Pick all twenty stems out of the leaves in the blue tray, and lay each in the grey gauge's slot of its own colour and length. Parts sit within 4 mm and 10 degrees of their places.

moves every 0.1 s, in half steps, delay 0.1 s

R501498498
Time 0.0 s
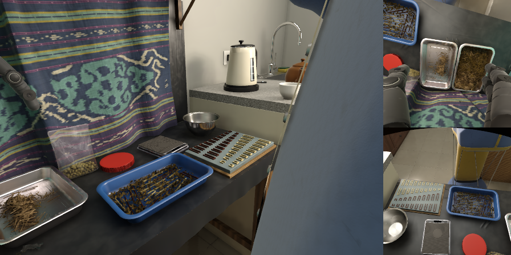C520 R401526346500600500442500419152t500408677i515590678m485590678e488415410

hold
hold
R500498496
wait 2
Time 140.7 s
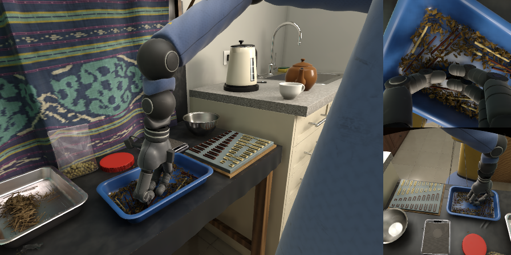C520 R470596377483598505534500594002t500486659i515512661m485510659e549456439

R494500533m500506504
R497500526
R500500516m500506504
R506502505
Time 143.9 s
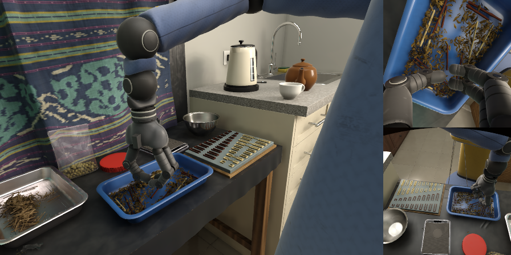C520 R471586377499600499594501467004t500486659i515512661m485513660e549463441

hold
hold
hold
hold
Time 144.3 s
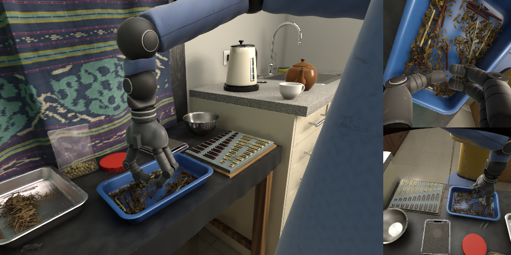C520 R471586377499600499594501467004t500486659i515512661m485513660e549463441

hold
R504508511500498500500
R508520522501496498500
R509536527503494500500
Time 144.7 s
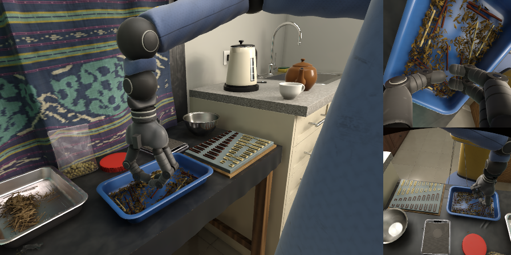C520 R471587377499600499594501467004t500486659i515512661m485513660e550463441

R506546522
R504540514
R502524504500498500500
R498510499
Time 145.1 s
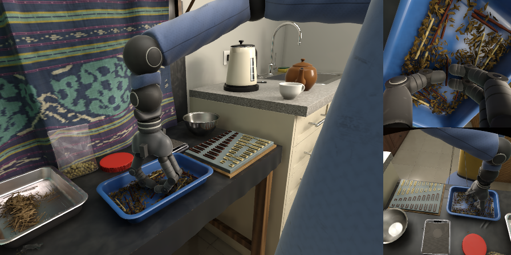C520 R472596382499600500595501470004t500486659i515512661m485513660e551469443

R500504497
hold
Ri500501500
Rt500504500i500496500m500496500
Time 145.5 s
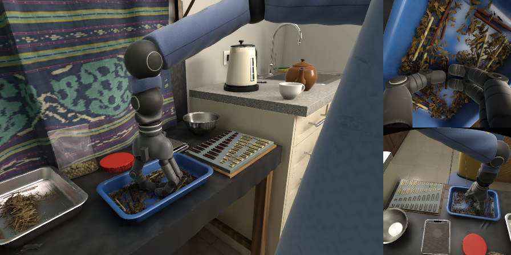C520 R472597383499600500596501470004t500486659i515512660m485513660e551470443

Rt500505500i500495500m500495500
hold
Rt500504500i500495500m500495500
Rt500501499i500499499m500499499
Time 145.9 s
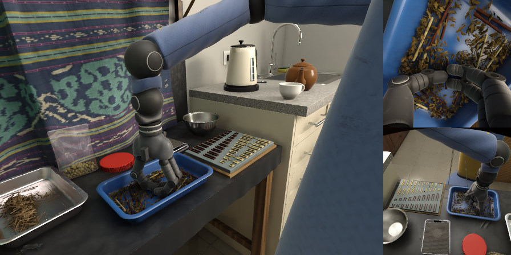C520 R472597383499600500596501470000t500490659i515509660m485509660e551470443

Rt500503498i500497498m500497498
Rt500505496i500495497m500496497
Rt500505497m500496498
Ri500495498
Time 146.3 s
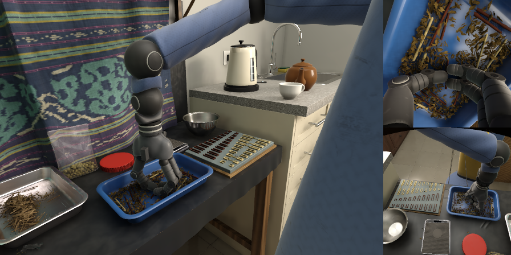C520 R472597383499600500596501470000t500490659i515508660m485509660e551470443

hold
hold
hold
R500496497
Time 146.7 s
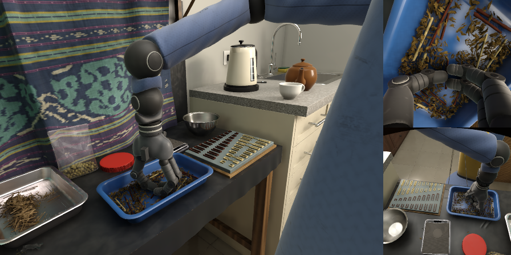C520 R472597383499600500596501470000t500490659i515508660m485509660e551470443

R500482497i500496498
R502462501t500504498m500497499
R514440518502492501500t500503498e531452506
R529432541503482500500i500497498
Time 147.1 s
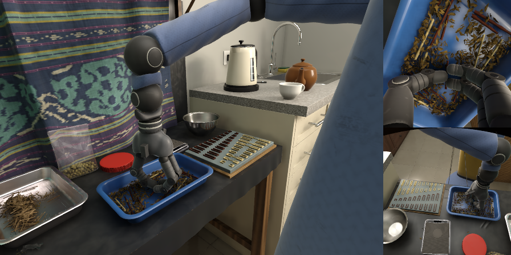C520 R473594383499600500596501470000t500490659i515508661m485509660e552467443

R550448572504470498500
R567472596504462498500i500497499m500498499
R577482609504458498500
R577484609506456499500e610470528
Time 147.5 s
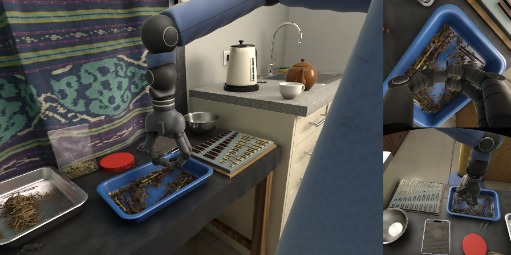C520 R483583397499600503599501490000t500490659i515508660m485508660e568457448

R576488608508454499500e607472523
R576490608507454501500e609484520
R576496608506456499500e616492520
R579502610506456499500e619496517
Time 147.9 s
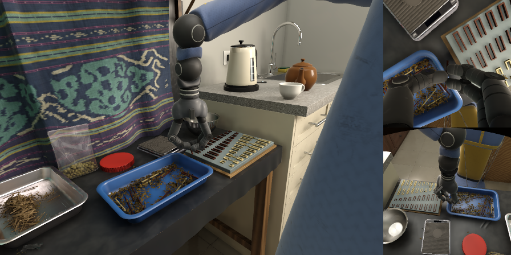C520 R499581421497600506597501523000t500490659i515508661m485508660e592451453

R577506609506456502500e615502512
R575510605506456502500e615508509
R572510600506458502500e606514504
R567510593506462502500e598514501
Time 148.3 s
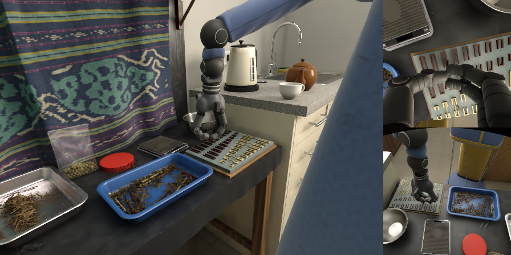C520 R515583444493599508585501552000t500490659i515508661m485508660e616451456

R550506570506470502500e574512500
R531504545503480502500e547510499
R514500521e521506499
Re507506501
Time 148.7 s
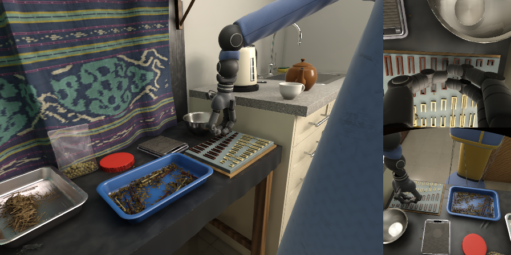C520 R526585460490599509571501570000t500490659i515508661m485508660e632453456

hold
hold
hold
hold
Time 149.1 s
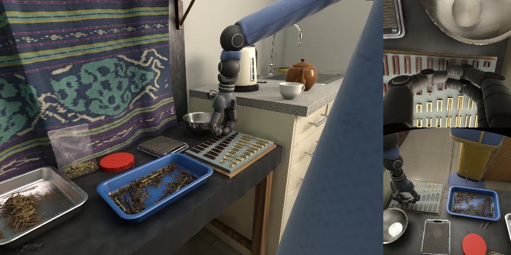C520 R527585461489599509571501571000t500490659i515508661m485508660e633453456

hold
hold
R506502502
R511508506501498498500
